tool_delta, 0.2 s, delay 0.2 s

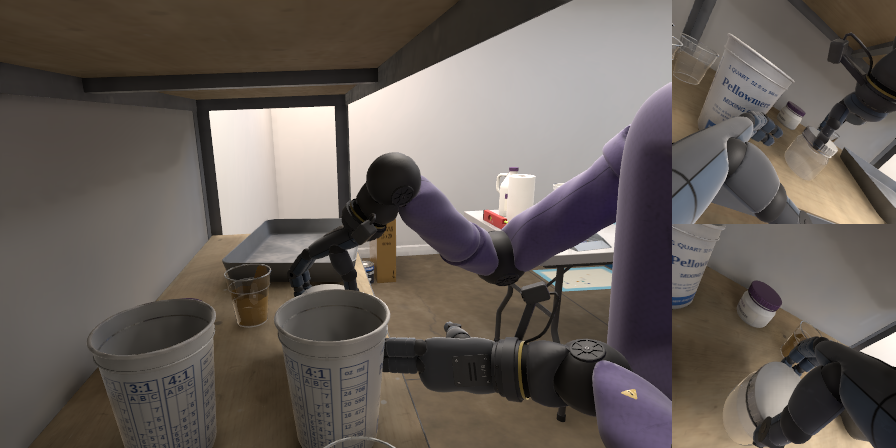R -22 253 558, 0 100 1, -88 -1 48, 69, tips 18 -1 106, 26 84 107, 7 84 107. L 89 279 476, -34 24 91, 94 0 35, 83, tips 17 19 100, 26 -100 102, 7 -100 102. Camera 339, -1 25 97, 100 4 0

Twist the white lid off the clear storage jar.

R501445489500500500485t501530498i500476498m500487500 L499498506498500500500t500499500i500500500m500500500
